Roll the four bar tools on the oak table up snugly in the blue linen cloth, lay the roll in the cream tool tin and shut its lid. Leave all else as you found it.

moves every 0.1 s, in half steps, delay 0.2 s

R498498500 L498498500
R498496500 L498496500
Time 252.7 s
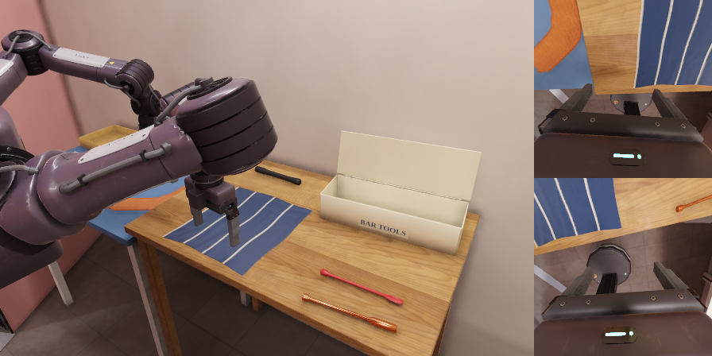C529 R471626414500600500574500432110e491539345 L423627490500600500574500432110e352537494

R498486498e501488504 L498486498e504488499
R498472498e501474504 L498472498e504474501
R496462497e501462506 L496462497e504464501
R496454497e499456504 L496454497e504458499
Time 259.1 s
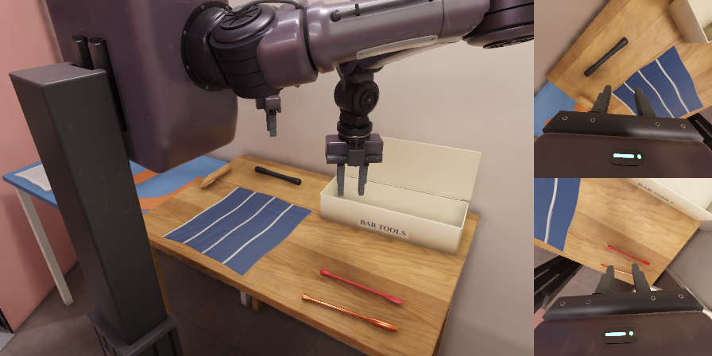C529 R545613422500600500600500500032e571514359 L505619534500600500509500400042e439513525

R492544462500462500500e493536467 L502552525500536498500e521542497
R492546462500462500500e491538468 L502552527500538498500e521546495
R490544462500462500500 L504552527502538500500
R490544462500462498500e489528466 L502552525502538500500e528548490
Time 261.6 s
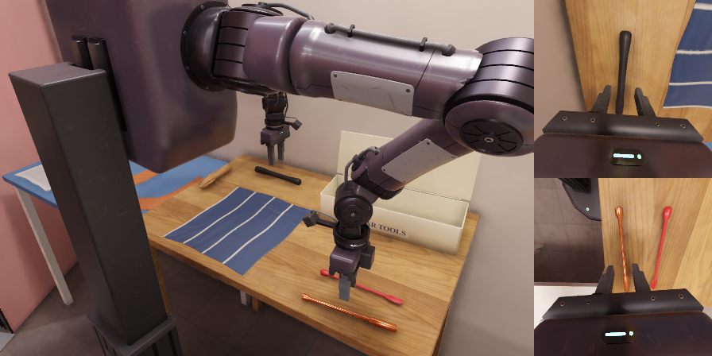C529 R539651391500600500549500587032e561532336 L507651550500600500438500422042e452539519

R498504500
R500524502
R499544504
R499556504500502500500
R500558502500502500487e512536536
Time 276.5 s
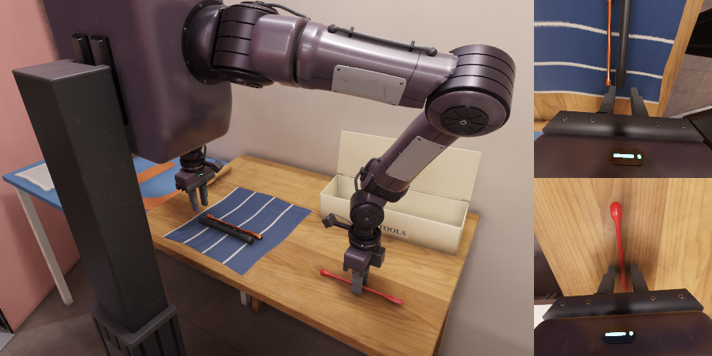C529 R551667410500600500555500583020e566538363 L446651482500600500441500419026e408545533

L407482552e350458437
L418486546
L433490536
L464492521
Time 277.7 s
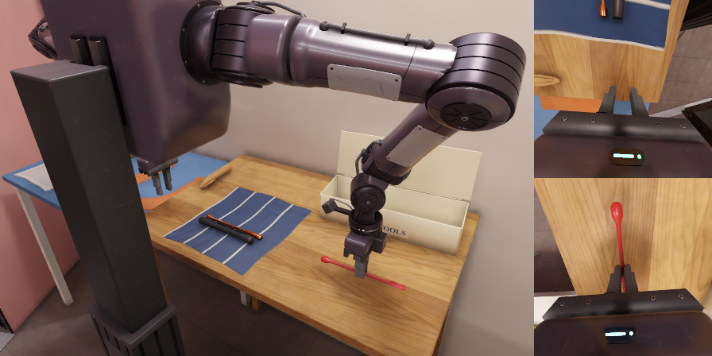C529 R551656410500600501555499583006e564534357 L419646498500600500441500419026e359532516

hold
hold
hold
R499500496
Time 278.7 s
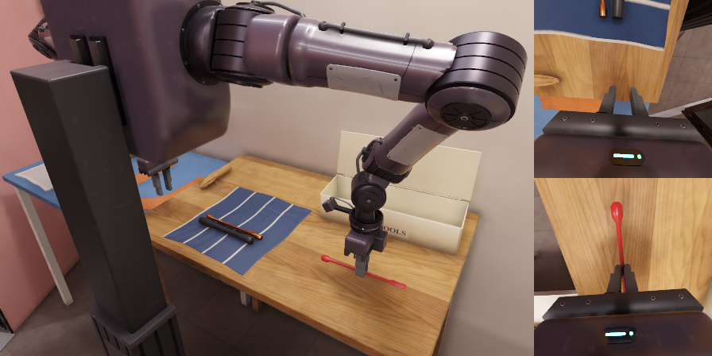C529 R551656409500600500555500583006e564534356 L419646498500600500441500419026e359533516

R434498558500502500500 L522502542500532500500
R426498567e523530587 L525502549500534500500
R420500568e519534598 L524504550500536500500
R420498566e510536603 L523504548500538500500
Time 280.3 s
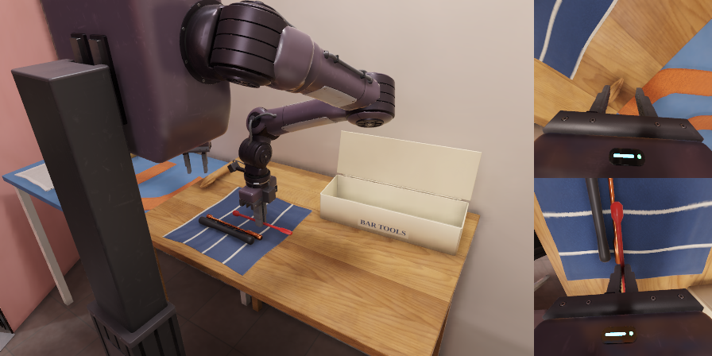C529 R489655465500600500558500582006e548561433 L440649537500600500401500511046e382534530

R446530544 L525502545500536500500
R468552525 L526500543502536500500e542498513
R488552510 L525500536502532500500e539494510
R500536500500502500510 L520498528500524500500e531498507
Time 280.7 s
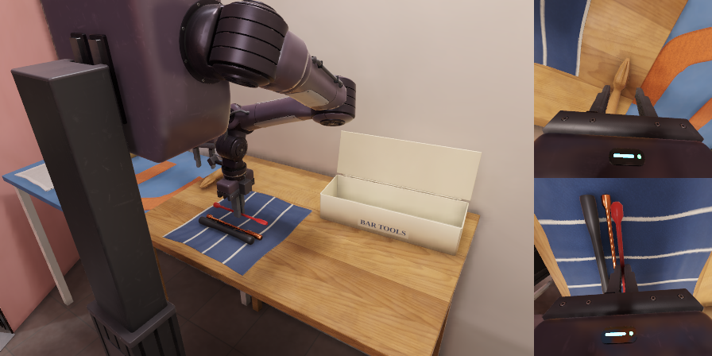C529 R476660478500600500558500581006e534566442 L446650548500600499407500538046e391534533

R503518496500502500509 L510498516500512500500e521500505
R500504498
hold
R500498500 L499498496
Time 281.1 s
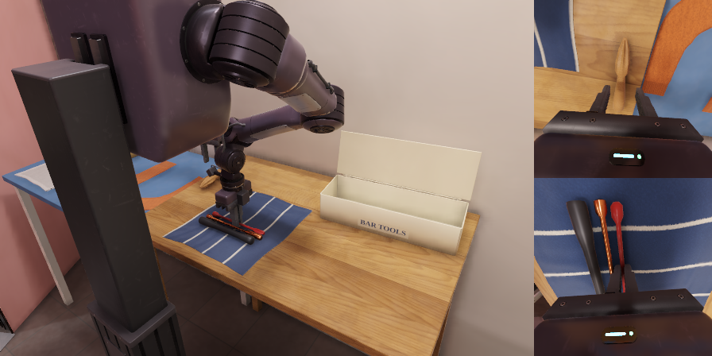C529 R475667479500600500559500581006e532568442 L449650554500600500414500551046e395534534

hold
hold
hold
hold
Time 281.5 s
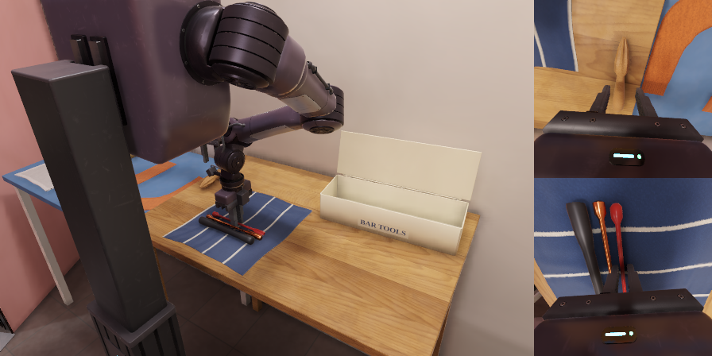C529 R475667479501600500559500581015e532568442 L449650554500600500414500551046e395534534

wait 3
R503498496
L501498496
hold
hold
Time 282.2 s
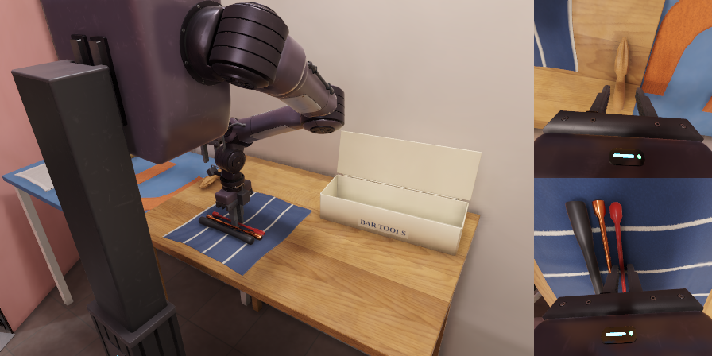C529 R475667479501600500559500581015e532568442 L449650554500600500414500551046e395534534

hold
R501466496 L505518493500502500500
R504436488500500500511e524472504 L508540489
R520440461e543472487 L506554489
R537458431500500500500e559472471 L505556495502500498487
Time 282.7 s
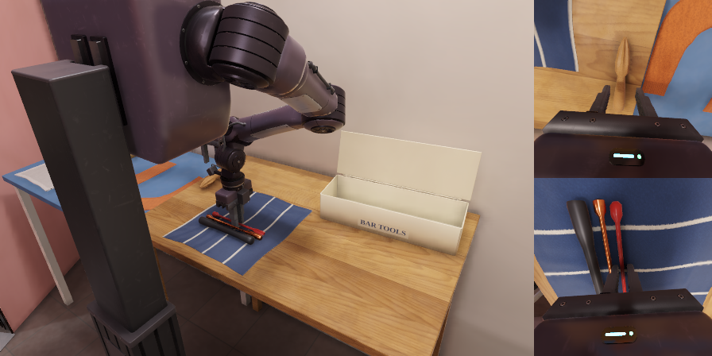C529 R475662479500600500559499581015e535565442 L450653553500600499414500552046e397536534

R546470414e566478458 L503546494
R549480409e565482448 L501530496500500500460
R547484406e560486439 L498512498500500500460
R547486406e557484432 L498502498502500500460
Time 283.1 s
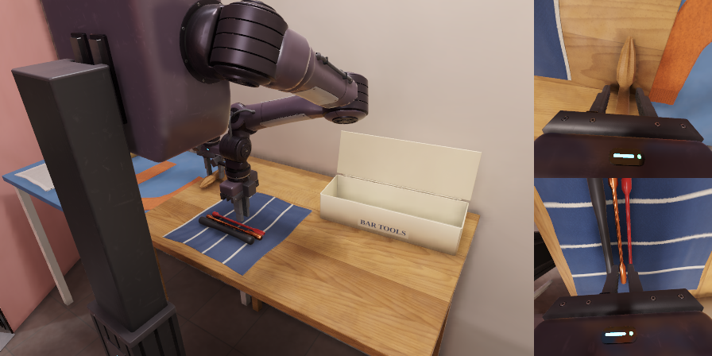C529 R482654467500600501559499581023e545561436 L451664552500600500414500552046e401541533

R547486408e556480428
R549484409e553476421
R549484409e551472411
R547486410e544470402
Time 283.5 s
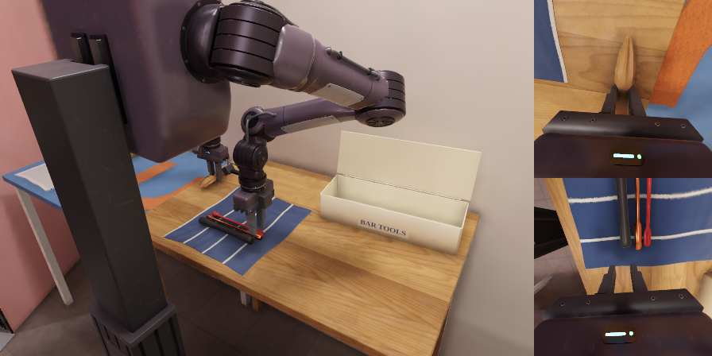C529 R492650446500600500559499581026e558557421 L451666552500600500414500552020e402542533

R539488423e533470410
R530490440e523472423 L500494498
R518494466e511482455 L500476498
L500456498
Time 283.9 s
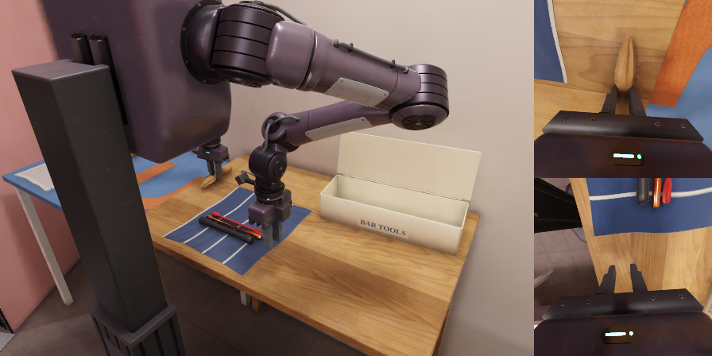C529 R503647426500600500559500581026e568550396 L451666552500600500414500552020e402542533

L498450500
L498456502
L500474498
L501490496
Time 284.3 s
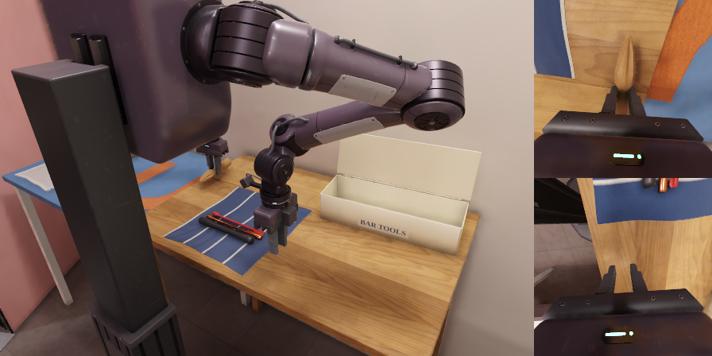C529 R505646424500600500559500581026e569549394 L451657552500600500414500552020e398537534

hold
hold
L502498476500490500500
L506498452500478500500
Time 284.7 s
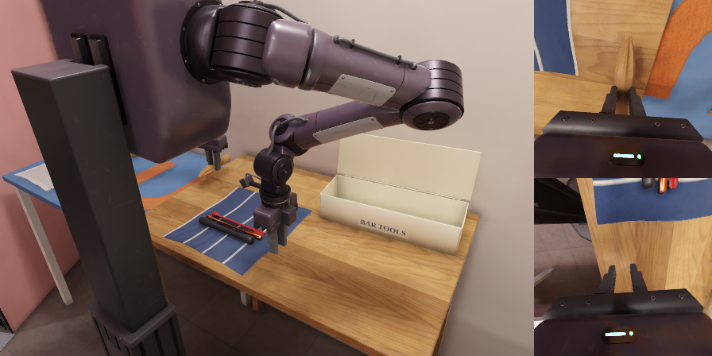C529 R505646424500600500559500581026e569549395 L451655552500600500414500552020e397536534

L508498435500470500500
L510498427500466500500
L510498425500466500500
L512498425500466500500
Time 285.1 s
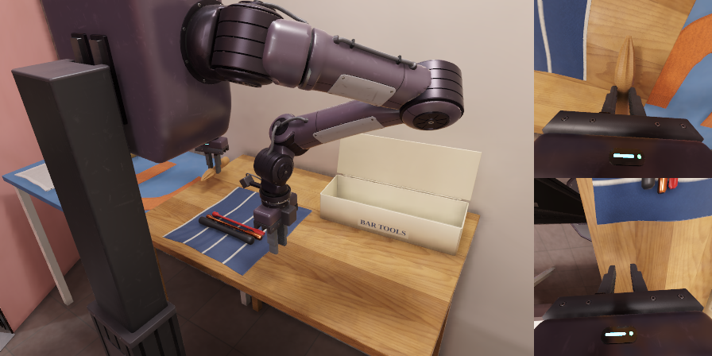C529 R504646424500600500559500581026e569549395 L452655543500600500408500539020e396537533

R500500498 L512498427500466500500
L512498427498466500500
L510498427500466500500
L510498425500464500500
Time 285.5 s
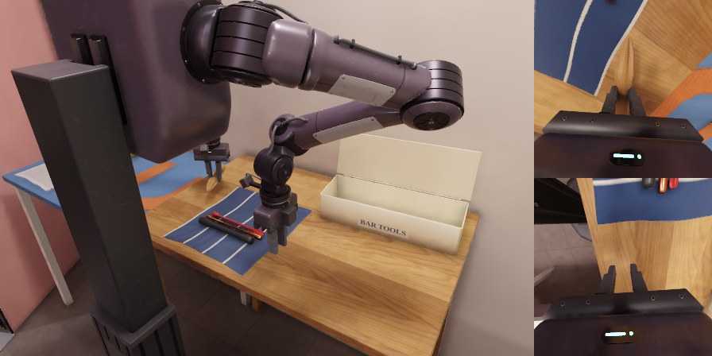C529 R505646424500600500559500581026e569549394 L454655527500600500401500513020e395540533

L510498425500464500500e520518499
L510498425500466500500e526518500
L510500427500466500500e527522498
L510500427500464500500e529526497
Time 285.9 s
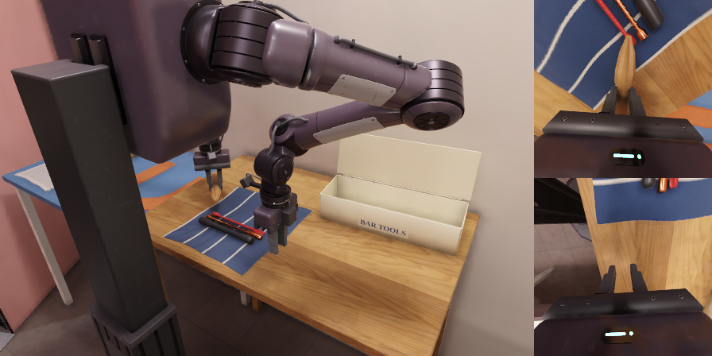C529 R505646424500600500559500581026e569549394 L457655509500600500401500483020e399545532

L510498427500464500500
L510498425500466500500
L510498425500466500500
L510498427500464500500
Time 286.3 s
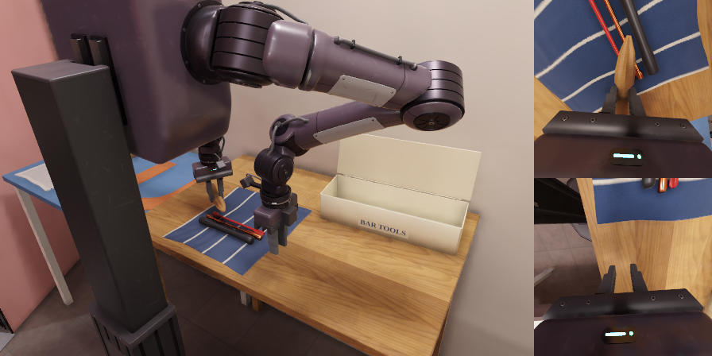C529 R505646424500600500559500581026e569549394 L459655493500600500410500457020e406552531

L510498427500464500500
L510498427500464500500
L509500429500464500500
L509506433500466500500
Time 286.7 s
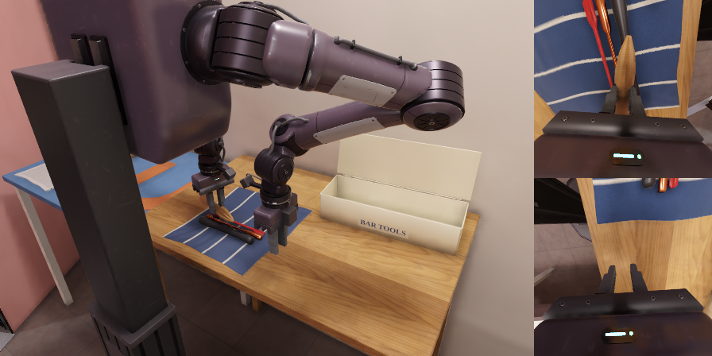C529 R505646424500600500559500581026e569549394 L462655477500600500424500435020e415560527

L506528450500476500500
L503546468500486500500e518528479
L499546484e506516487
L499534496500498498510
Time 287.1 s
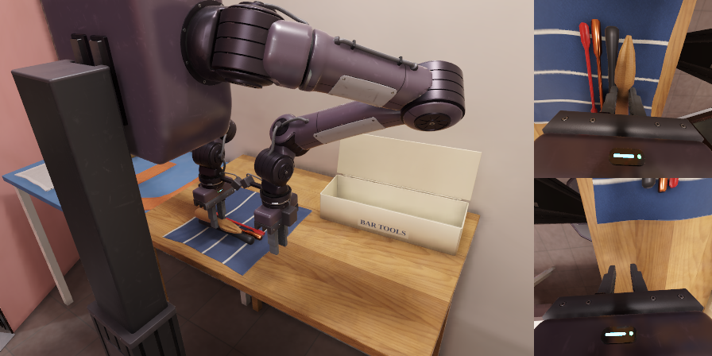C529 R505646423500600500559500581026e569549394 L464657465500600500439500421020e420567522

L496518499
L496504497
hold
hold
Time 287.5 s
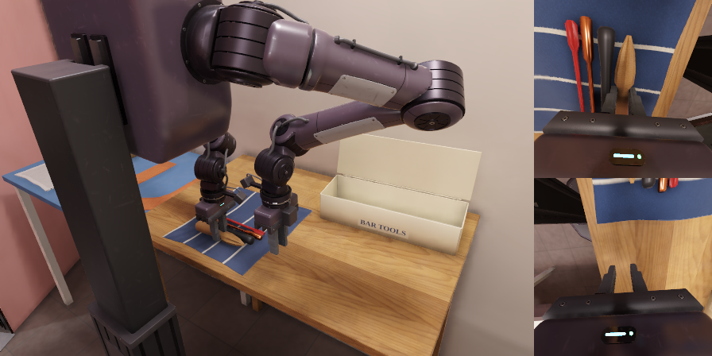C529 R505646424500600500559500581026e569549394 L463665463500600501441501419020e421570519

hold
hold
hold
hold
hold
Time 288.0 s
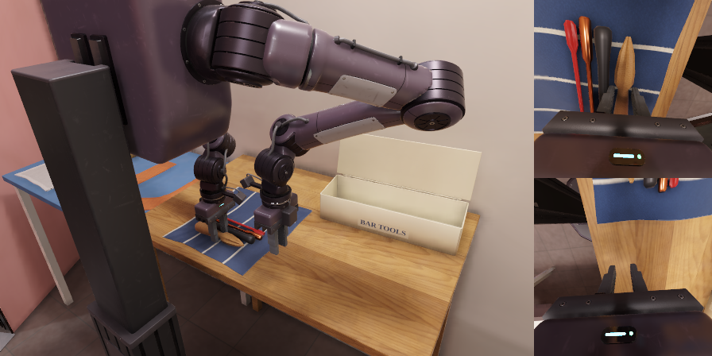C529 R505646423500600500559500581026e569549394 L464665462500600500441500419030e421570519

hold
L498500502
hold
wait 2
L496474499
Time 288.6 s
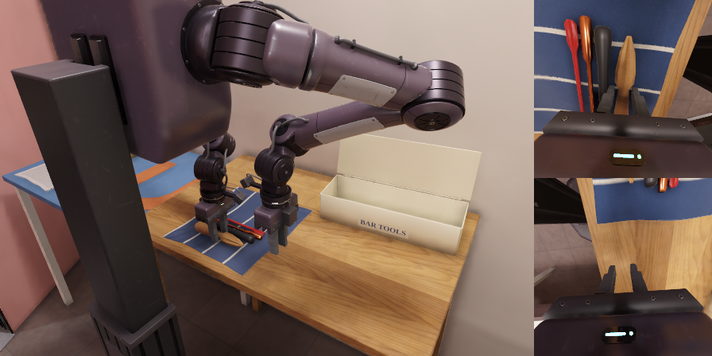C529 R505646423500600500559500581026e569549394 L464665463500600500441500419030e421570520

L492450501500500500496
L466452509
R494500501 L435466514
R468510509 L417484515500502500500
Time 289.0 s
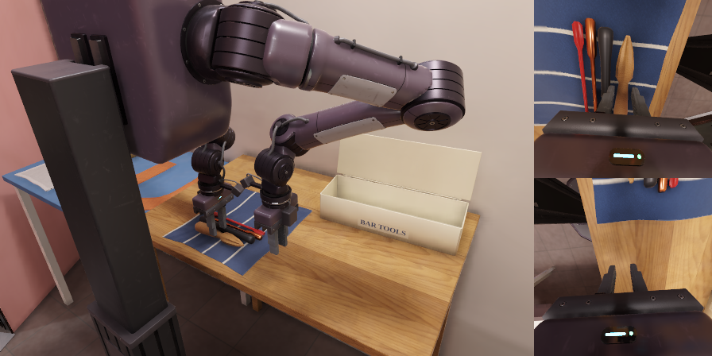C529 R505646423500600500559500581026e569549394 L461657464500600500441500419030e418567522

R440522521 L412496518e416466519
R421532528 L410502520e411460514
R414534531500502500500 L414502519
R423530526 L427502515
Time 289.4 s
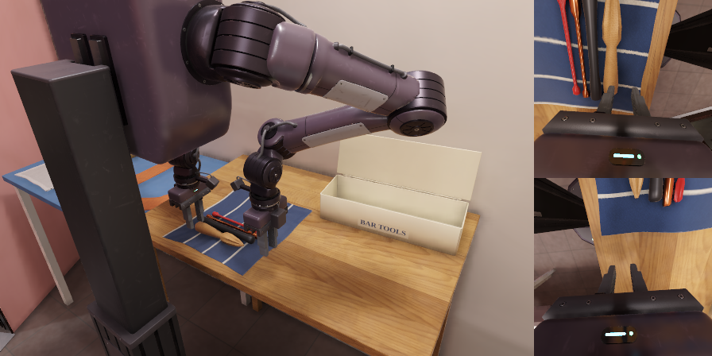C529 R494651427500600500559500581026e563558408 L442655468500600500441500420030e400560526

R440522519 L446500510
R468512507 L473500502
hold
L503498496
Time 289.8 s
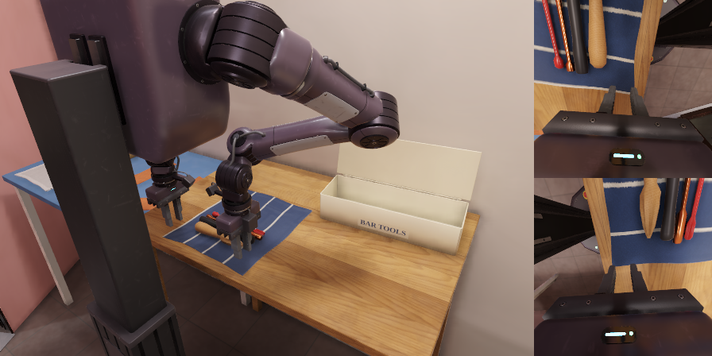C529 R481656432500600500560500580026e552568419 L430656471501600500441500420026e385553526

hold
hold
hold
R496500499 L496500497
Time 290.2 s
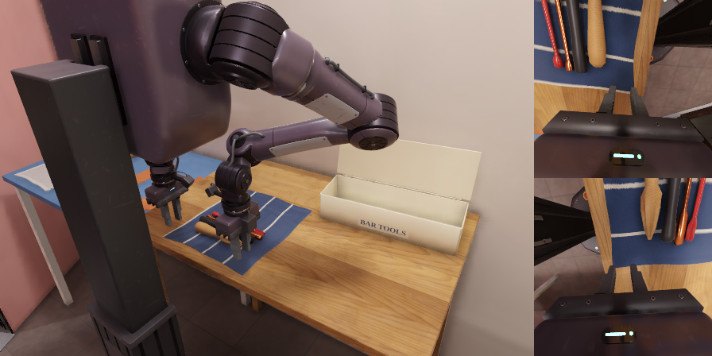C529 R482656432500600500560500580026e553568419 L430656471500600500441500420026e385553526

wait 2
L500500498
hold
L500500498500502500500
R499512496 L497512495
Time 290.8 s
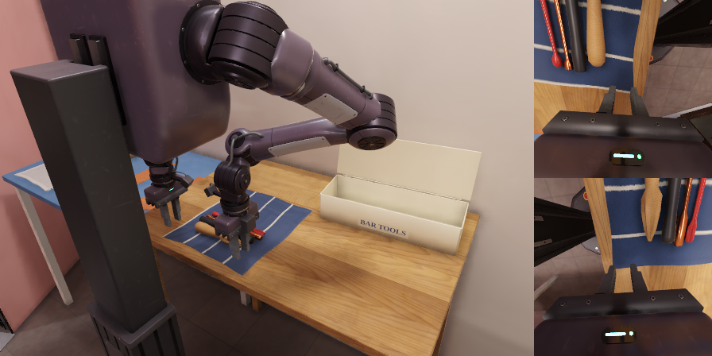C529 R481656433500600500560500580026e552568419 L430656471500600500441500420026e385553526

R497532493 L495532491
R497542493e495508495 L496542489
R497540493e496506499 L495540491
R499532496 L497532493
